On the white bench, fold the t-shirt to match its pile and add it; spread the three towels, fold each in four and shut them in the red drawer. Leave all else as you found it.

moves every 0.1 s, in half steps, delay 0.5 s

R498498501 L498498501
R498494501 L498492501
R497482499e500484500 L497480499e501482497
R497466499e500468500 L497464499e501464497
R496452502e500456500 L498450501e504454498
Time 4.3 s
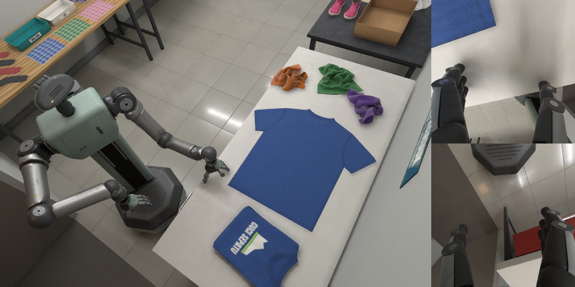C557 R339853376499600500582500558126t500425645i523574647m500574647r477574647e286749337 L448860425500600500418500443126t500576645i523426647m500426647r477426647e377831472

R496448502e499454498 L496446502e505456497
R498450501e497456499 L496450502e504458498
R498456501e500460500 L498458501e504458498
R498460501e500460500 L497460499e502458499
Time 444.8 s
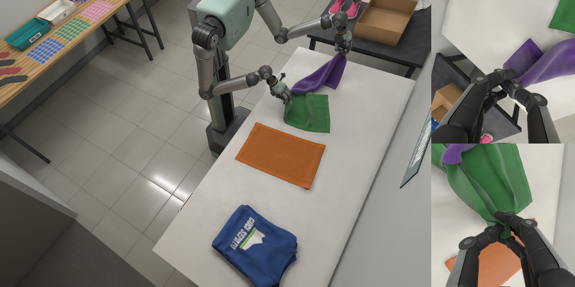C557 R562821518553583481569445453000t500493642i523495644m500511649r477493641e446806535 L655802592535594494406535505001t500508643i523511641m500489649r477502643e563794625

R532452466494502495500 L526466531498516489500
R531454467497502495500 L525468529496514491500
R531458467497500495500 L525470529496512491500
R529460468497500495500 L524474527496512491500
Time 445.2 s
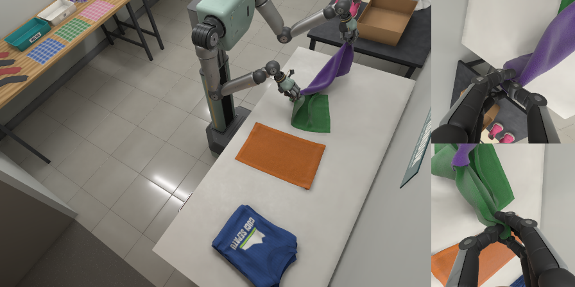C557 R571809510555580476565441453000t500493642i523495644m500511649r477493641e459806531 L661792597541591489411542519001t500508643i523512641m500489649r477502643e567791621

R527462469497502495500 L523476526494512492500
R524462469497502495500 L520476525494512492500
R523466470497500495500 L520478525496510491500
R521468474497500495500 L520482525497510492500
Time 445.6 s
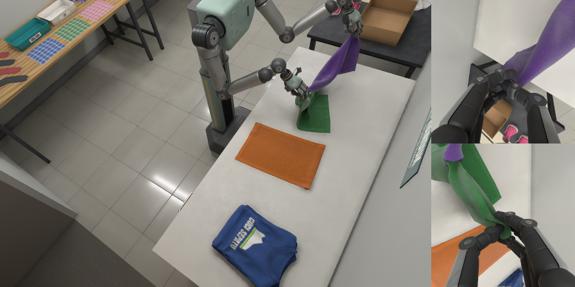C557 R579799501558577472563436455000t500493642i523495644m500511649r477493641e470804530 L668785604546587481418550528001t500507643i523512641m500488649r477502643e569788617

R519470475 L519484524497510495500
R519472475498502497500 L516486520495508493500
R516474477498502497500 L515490521497508492500
R514478478498500497500 L514492520498508494500
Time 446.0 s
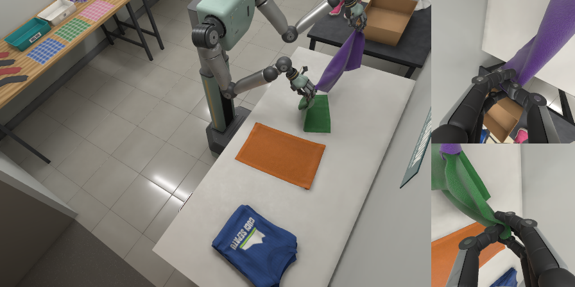C557 R585791495560574470560433456000t500493642i523495644m500511649r477493641e479802529 L673781609549583474424556532001t500507643i523512641m500488649r477502643e572784613

R512480479498500497500 L511494516497506495500
R512480482498500497500 L511494516497506495500
R507484485 L508496512
R501492494499500498500
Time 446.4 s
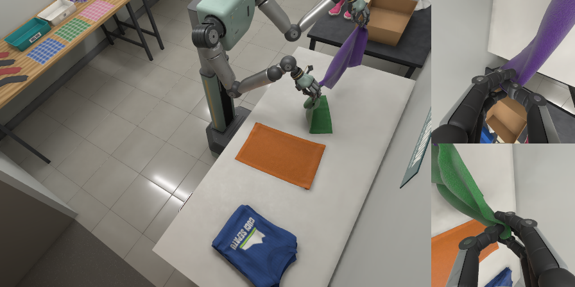C557 R590786489561572469558432456000t500494642i523495644m500511649r477493641e485799527 L677779614551580468428560536001t500507643i523512641m500488649r477502643e576780610

R496498498
hold
hold
hold
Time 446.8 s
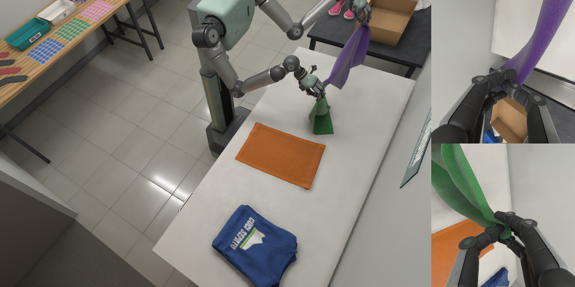C557 R593783486563571468557430457000t500494642i523495644m500511649r477493641e489798526 L680778616551578464431562537001t500507643i523512641m500488649r477502643e578777609

L496496501500502500500
hold
R494498499
hold
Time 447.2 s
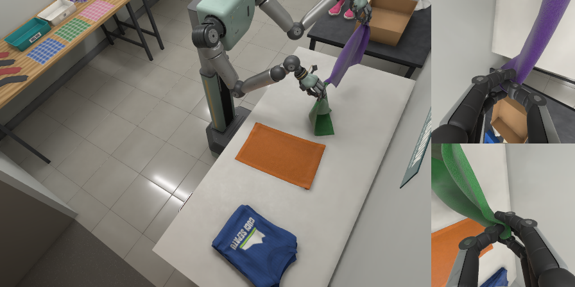C557 R592783486563571468557430457000t500494642i523495644m500511649r477493641e489798525 L680778616551578464431562537001t500507643i523512641m500488649r477502643e578777610

hold
hold
hold
hold
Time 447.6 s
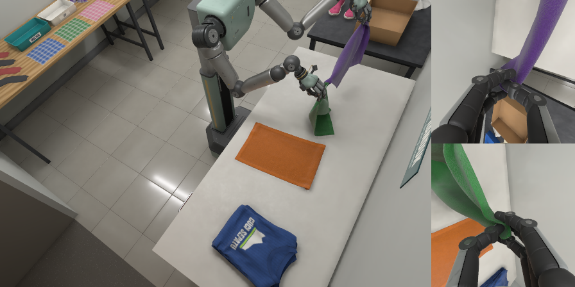C557 R592783486563571468557430457000t500494642i523495644m500511649r477493641e488798525 L680778616551578464431562538001t500507643i523512641m500488649r477502643e579777609

hold
hold
hold
hold
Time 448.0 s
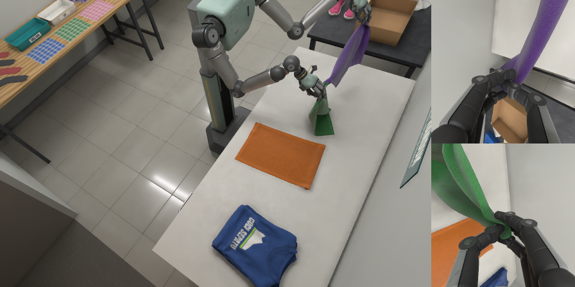C557 R592783486563571468557430457000t500494642i523495644m500511649r477493641e488798525 L680778616551578464431562538001t500507643i523512641m500488649r477502643e579777609

hold
hold
hold
hold
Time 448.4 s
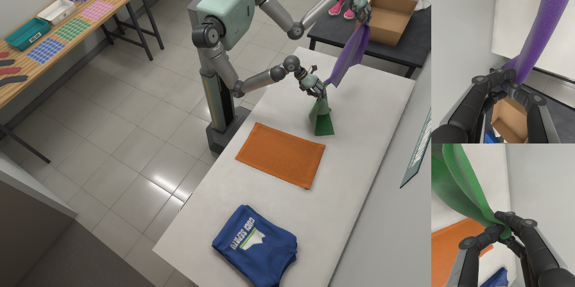C557 R592783486563571468557430457000t500494642i523495644m500511649r477493641e488798525 L680778616551578464431562538001t500507643i523512641m500488649r477502643e579777609

hold
hold
hold
hold
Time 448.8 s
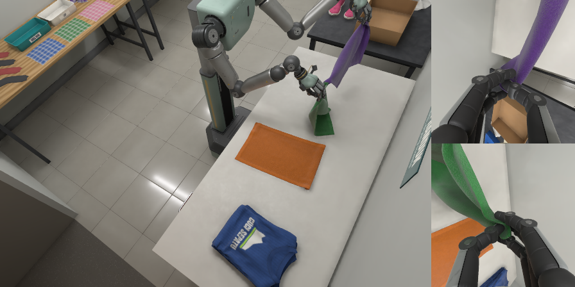C557 R592783486563571468557430457000t500494642i523495644m500511649r477493641e488798525 L680778616551578464431562538001t500507643i523512641m500488649r477502643e579777609

hold
hold
hold
hold
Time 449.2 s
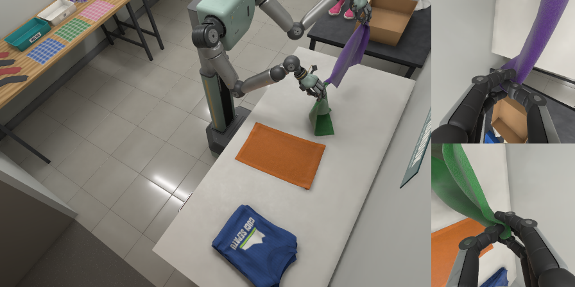C557 R592783486563571468557430457000t500494642i523495644m500511649r477493641e488798525 L680778616551578464431562538001t500507643i523512641m500488649r477502643e579777609

hold
hold
hold
hold
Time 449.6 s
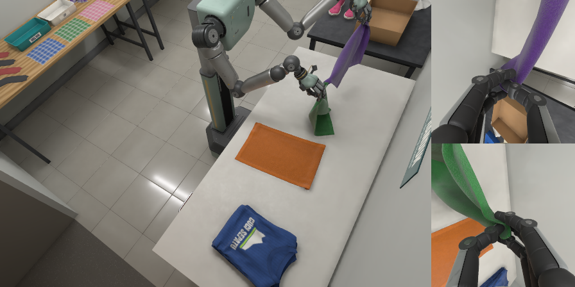C557 R592783486563571468557430457000t500494642i523495644m500511649r477493641e488798525 L680778616551578464431562538001t500507643i523512641m500488649r477502643e579777609

hold
hold
hold
hold
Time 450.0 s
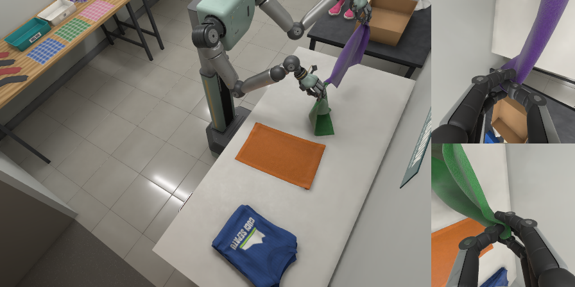C557 R592783486563571468557430457000t500494642i523495644m500511649r477493641e488798525 L680778616551578464431562538001t500507643i523512641m500488649r477502643e579777609

hold
R505506497 L507510500
R513512491501498502500 L519522499500502500500
R516518489 L523532499500504500500
R516518491501498502500 L522534500499506498500
R510522493502498503500 L515536504
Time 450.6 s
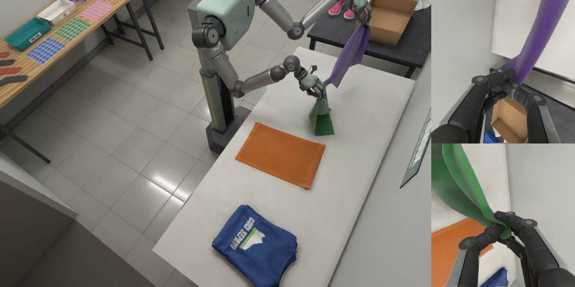C557 R592783486563571468557430457000t500494642i523495644m500511649r477493641e488798525 L680778616551578464431562538001t500507643i523512641m500488649r477502643e579777609

R503526498502496503500 L508536504500504500500
R492530503502498503500 L496540508502506503500
R482534510503500505500 L484540511503506508500
R468540520506502505500 L468540520502506511500
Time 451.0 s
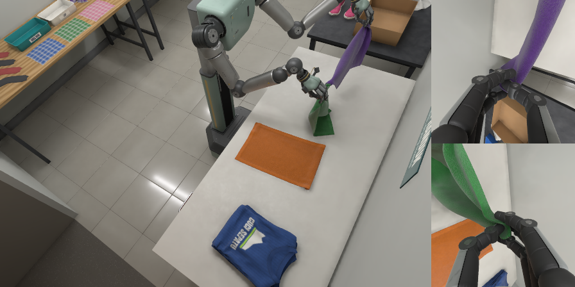C557 R596787484562572469559431458000t500494642i523495644m500511649r477493641e490797525 L685785616550578462432562539001t500507643i523512641m500488649r477502643e580777612

R453544527506502505500 L456542528502506511500
R445548533505502507500 L446542535504508512500
R442550535506502508500 L443544537504508512500
R443552534506500508500 L445546536502504511500
